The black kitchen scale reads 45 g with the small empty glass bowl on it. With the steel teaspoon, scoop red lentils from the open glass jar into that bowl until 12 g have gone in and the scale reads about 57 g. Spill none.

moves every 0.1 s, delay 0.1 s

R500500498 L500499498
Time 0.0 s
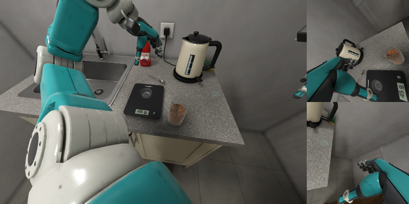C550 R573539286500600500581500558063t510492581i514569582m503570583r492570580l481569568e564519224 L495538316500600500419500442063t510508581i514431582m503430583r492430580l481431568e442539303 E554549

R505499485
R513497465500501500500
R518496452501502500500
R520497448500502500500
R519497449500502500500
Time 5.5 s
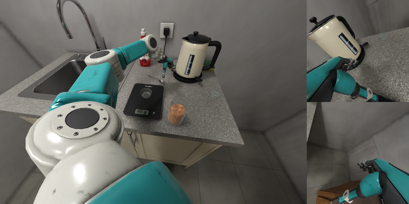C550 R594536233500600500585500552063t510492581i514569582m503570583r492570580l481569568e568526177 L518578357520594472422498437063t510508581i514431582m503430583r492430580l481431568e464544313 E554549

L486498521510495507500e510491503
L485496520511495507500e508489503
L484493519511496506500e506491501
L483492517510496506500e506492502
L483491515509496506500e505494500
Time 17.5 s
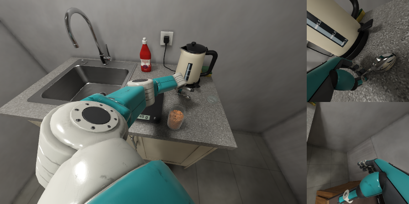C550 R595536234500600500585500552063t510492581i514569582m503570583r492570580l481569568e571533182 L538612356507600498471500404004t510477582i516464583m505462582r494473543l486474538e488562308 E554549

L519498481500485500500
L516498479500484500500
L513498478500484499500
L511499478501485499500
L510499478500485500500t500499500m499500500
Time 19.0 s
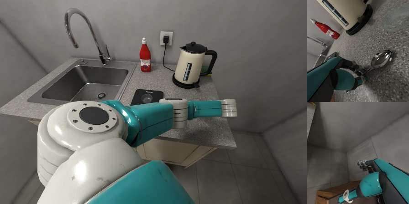C550 R594536234500600501585500552063t510492581i514569582m503570583r492570580l481569568e571533182 L555612319506600504551500414004t510476582i516464583m504462582r494473543l486474538e511566291 E554549

L493499471500487500500e503503493
L490500472499488500500
L488500473499489499500
L487499474500491499500e495503502
L485500475500492499500e497489514
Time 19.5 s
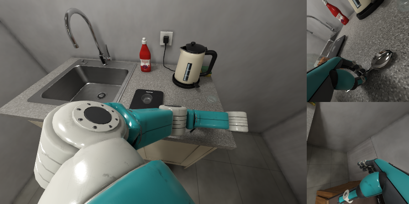C550 R594536234500600501585500552063t510492581i514569582m503570583r492570580l481569568e571533182 L552612304506600505569499428004t510476582i516464583m504462582r494473543l486474538e510570287 E554549

L481501478500493500500e497485518
L479501481499493501500e497488514
L486501488e499494506
Le501497501
L498500499
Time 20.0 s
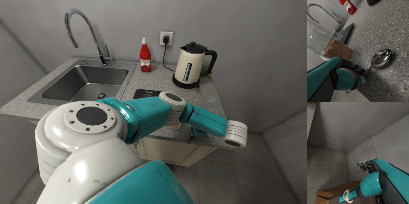C550 R595536234500600501585500552063t510492581i514569582m503570583r492570580l481569568e571533182 L544613295505600505576500435004t510477582i516464583m504462582r494473543l486474538e508566294 E554549

hold
L498500500500500500500
L496500498
L494499495
L493499494e501497502
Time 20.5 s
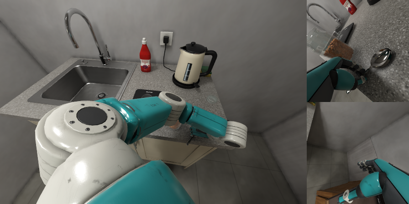C550 R595536234500600501585500552063t510492581i514569582m503570583r492570580l481569568e571533182 L543613294505600505576500435004t510477582i516464583m504462582r494473543l486474538e507566294 E554549

L493500494e501496502
L494499495e501497501
L494499494e501498501
Li499500500
Li499499500
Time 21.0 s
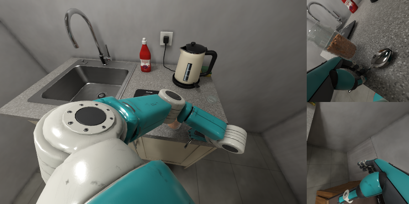C550 R595536234500600501585500552063t510492581i514569582m503570583r492570580l481569568e571533182 L541613291505600505576500435003t510476582i516464583m504462582r494473543l486474538e507565295 E554549

hold
hold
L498500500
hold
L497500502
